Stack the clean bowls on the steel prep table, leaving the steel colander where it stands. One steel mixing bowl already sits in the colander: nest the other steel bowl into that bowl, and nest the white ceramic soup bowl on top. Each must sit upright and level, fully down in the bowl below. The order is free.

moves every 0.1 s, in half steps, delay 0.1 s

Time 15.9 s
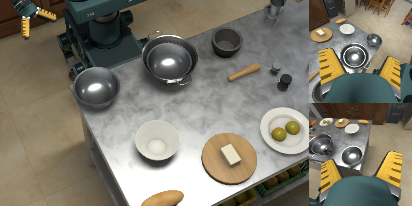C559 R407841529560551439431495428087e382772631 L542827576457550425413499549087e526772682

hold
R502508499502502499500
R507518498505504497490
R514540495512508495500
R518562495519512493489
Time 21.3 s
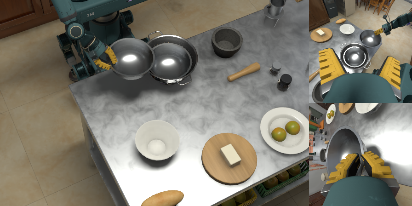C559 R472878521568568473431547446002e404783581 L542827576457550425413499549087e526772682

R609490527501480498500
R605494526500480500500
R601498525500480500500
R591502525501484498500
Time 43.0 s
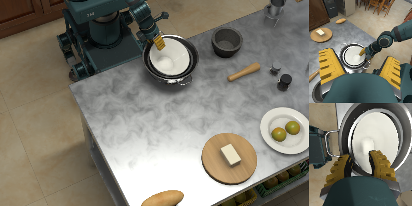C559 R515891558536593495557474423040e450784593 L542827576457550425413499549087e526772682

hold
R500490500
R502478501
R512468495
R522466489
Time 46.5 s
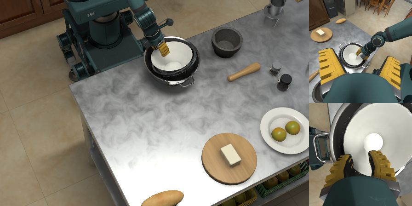C559 R519896553536593496558474422039e455789590 L543828575457550425413499549087e526772682

R500498500
R502484501
R502468499
R510448494
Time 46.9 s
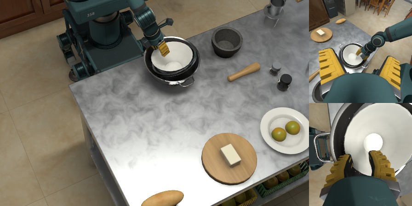C559 R519895553536593496558474422040e455788590 L543827576457550425413499549087e526772682

R522442487498500499500
R543454480493496494500
R555472472488490491500
R563484467487488488500
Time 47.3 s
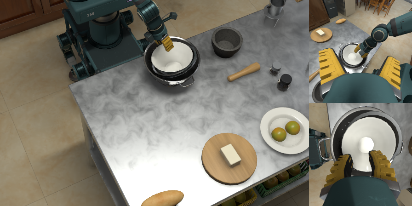C559 R524884551538592494558471424040e454785594 L542827576457550425413499549087e526772682

R563490467485488486500
R562494469484488483500
R563496467484486483500
R565498466484486483500
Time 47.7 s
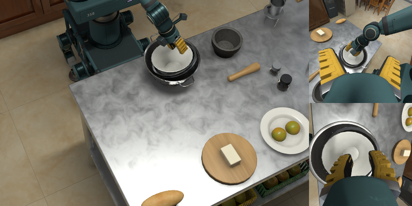C559 R538881544547587488561458433040e459790590 L542827576457550425413499549087e526772682

R567500466484486483500
R563504467484488483500
R558506468486488484500
R544508477489490489500
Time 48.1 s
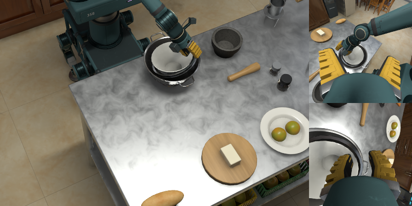C559 R552881537558580484562444445040e463798584 L542827576457550425413499549087e526772682

R529512485492494492500
R514524495
R502534499
R500538500
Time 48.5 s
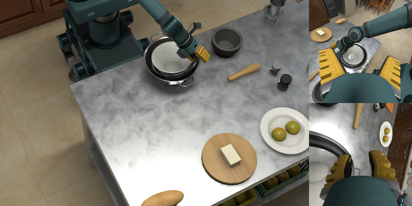C559 R559884533564575482561437452040e465805579 L542827576457550425413499549087e526772682

R500534500
R500528500
R500520500
R500510500
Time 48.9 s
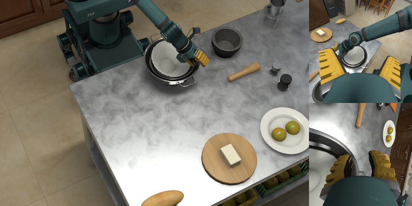C559 R559891533564575482561437452040e466809576 L542827576457550425413499549087e526772682

hold
hold
R498484499
R495468503
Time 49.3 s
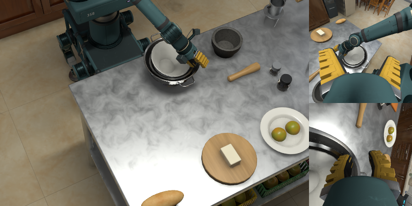C559 R559893533564575482561437452040e466809576 L542827576457550425413499549087e526772682

R478456511
R459458522
R441466527
R433482534
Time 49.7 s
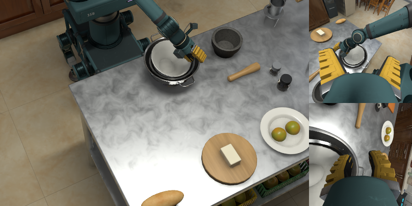C559 R554885535564575482560437452040e461802578 L543827576457550425413499549087e526772682

R430492535
R430498535
R428500534
R429502533
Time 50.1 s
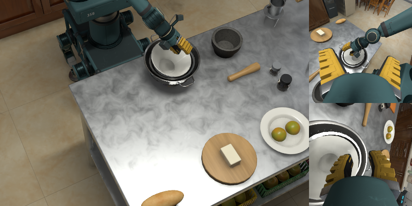C559 R539882543564575482560437452040e448792579 L543827576457550425413499549087e526772682

R428504534
R432506536
R447508527
R464512517
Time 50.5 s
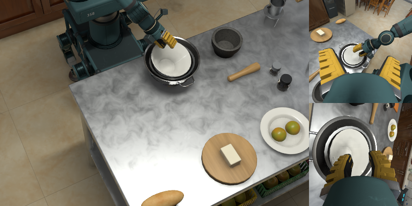C559 R524882550564575482560437452040e435787578 L542827576457550425413499549087e526772682

R483520508
R495530503
R500534500
R502540501
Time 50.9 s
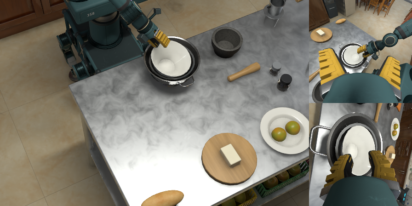C559 R519886553564575482561437452039e432788576 L542827576457550425413499549087e526772682

R503542497
R507534498
R507520498
hold
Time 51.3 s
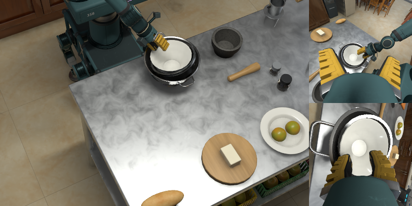C559 R519891553563576483562438451042e433792573 L542828576457550425413499549087e526772682

hold
hold
R503486497
R505468495
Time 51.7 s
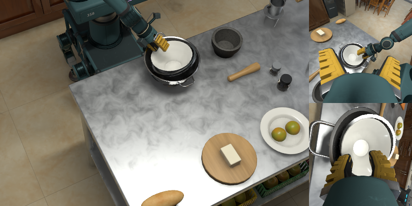C559 R519892553564575483561437452041e433792572 L542827576457550425413499549087e526772682

R517452490
R532444482499500498500
R550456470497500495500
R562472461494500492500
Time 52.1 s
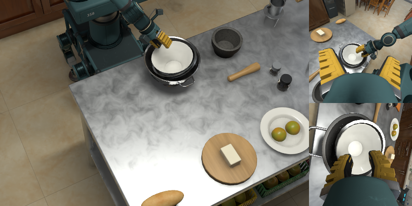C559 R523883551564574482560436452040e433788577 L542827576457550425413499549087e526772682

R567488458492500492500
R567494458492500492500
R570496457492500490500
R569498459491500489500
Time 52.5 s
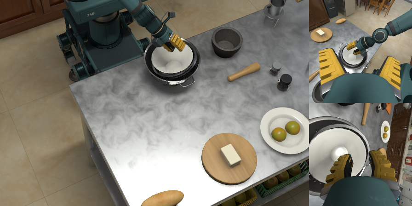C559 R536879542568570479557431455040e442792576 L542827576457550425413499549087e526772682

R569502459491500489500
R566504462492500490500
R553508467494500490500
R535512476496500493500
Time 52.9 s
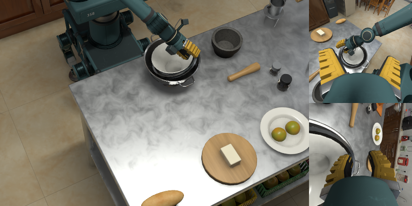C559 R551880533573563475552425459040e450801572 L542827576457550425413499549087e526772682

R516522488
R507530498
R502538501
R500536500
